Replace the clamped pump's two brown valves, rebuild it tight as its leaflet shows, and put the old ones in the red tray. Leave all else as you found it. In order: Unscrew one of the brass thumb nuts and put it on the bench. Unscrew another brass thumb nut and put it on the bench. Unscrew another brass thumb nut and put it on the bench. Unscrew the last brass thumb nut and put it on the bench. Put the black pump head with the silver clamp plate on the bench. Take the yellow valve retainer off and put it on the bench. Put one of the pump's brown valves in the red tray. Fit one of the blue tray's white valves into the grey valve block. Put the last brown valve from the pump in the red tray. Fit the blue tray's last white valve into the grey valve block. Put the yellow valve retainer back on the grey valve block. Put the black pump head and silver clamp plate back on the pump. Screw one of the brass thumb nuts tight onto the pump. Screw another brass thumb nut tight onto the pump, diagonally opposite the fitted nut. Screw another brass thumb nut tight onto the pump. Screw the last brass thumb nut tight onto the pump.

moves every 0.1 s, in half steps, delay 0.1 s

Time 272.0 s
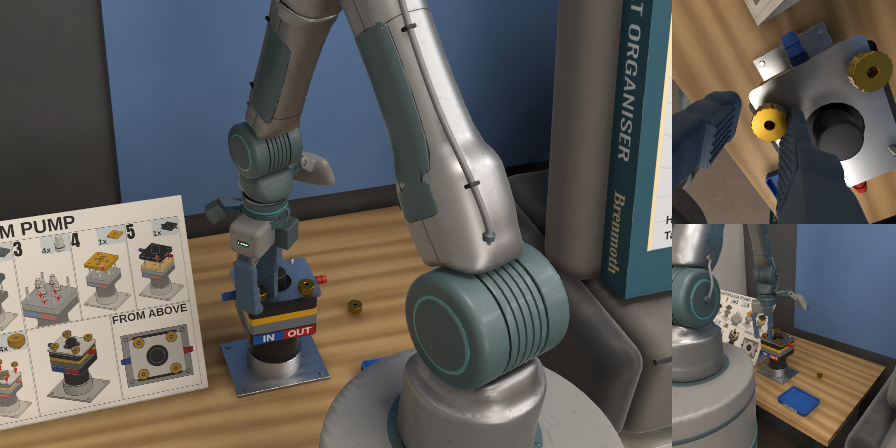C536 R486728518500600501544499590033e510577483

R516498466
R500498462
R485498465
R473498480
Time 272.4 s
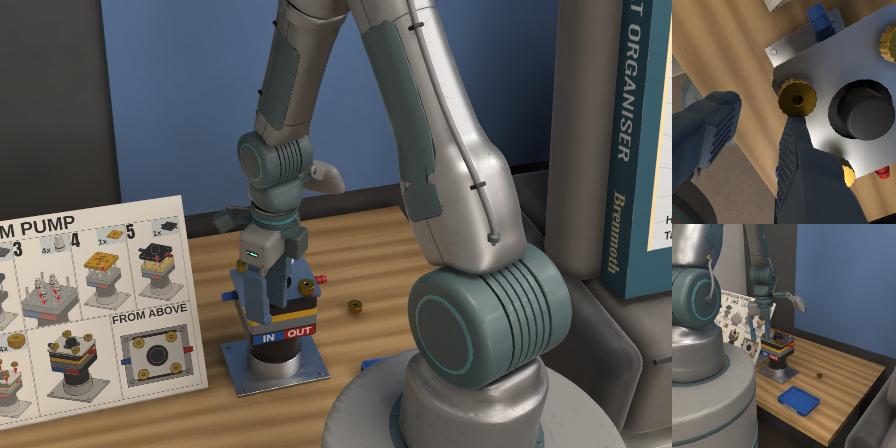C536 R488728512500600500544499590033e511576482

R466498491
R462500500
R466500505
R471498514
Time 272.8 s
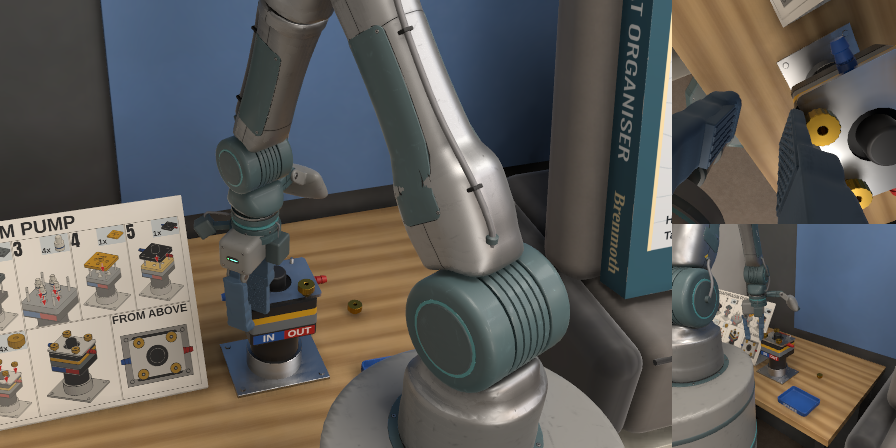C536 R482728510501600500544500590033e507576480

R474498526
R480498536
R492496539
R502496529
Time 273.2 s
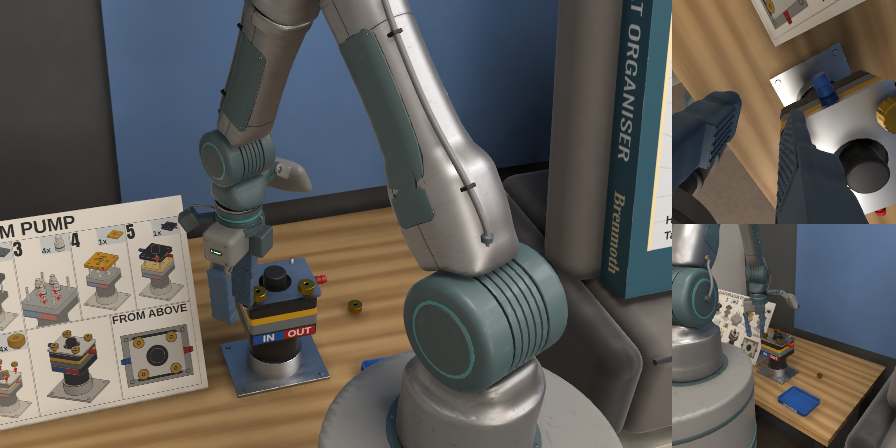C536 R477729514501600499544500590033e505578481

R513496532
R526496519
R535496506
R537496491
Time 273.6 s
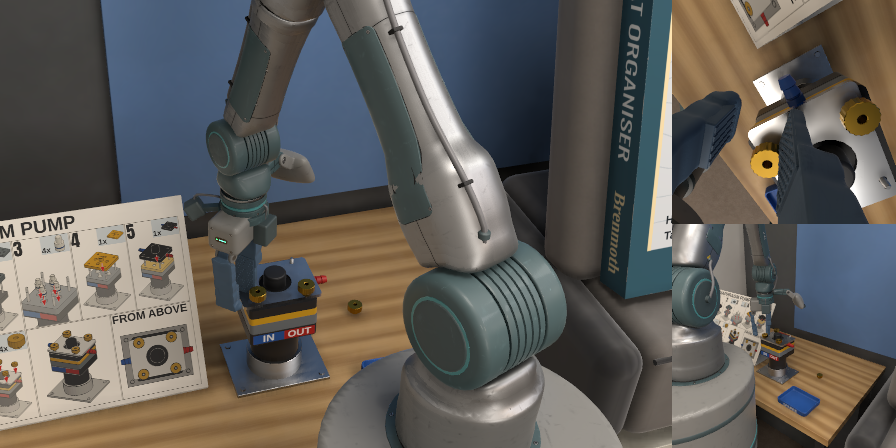C536 R478729521499600500543500590033e506579484

R538496481
R534498478
R532498475
R526498474
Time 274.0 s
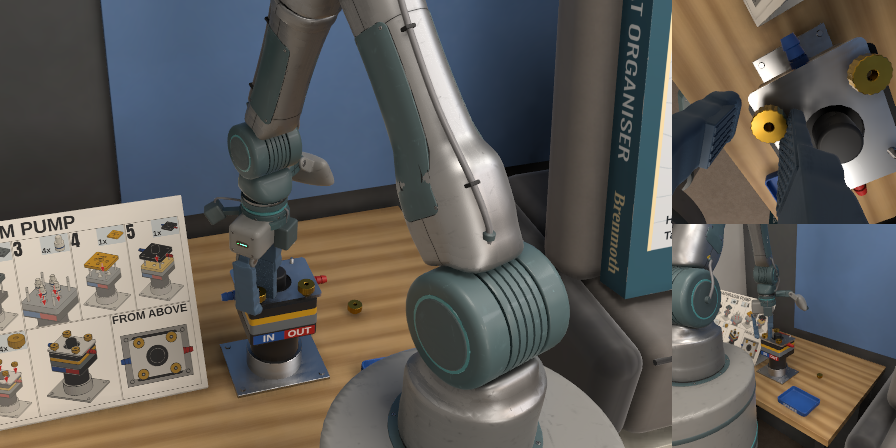C536 R485728519500600501543499590033e510577484

R519498467
R502498463
R486498464
R474500478
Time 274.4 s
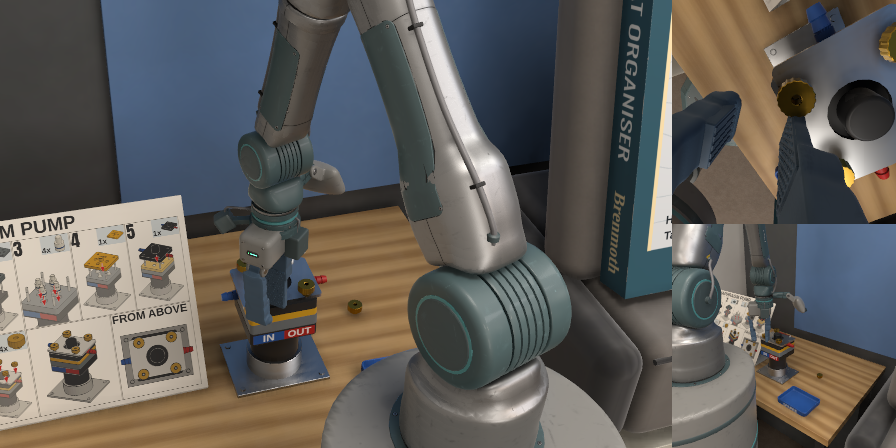C536 R488728512500600501544499590033e511576482

R467500490
R464500499
R464498504
R470498512
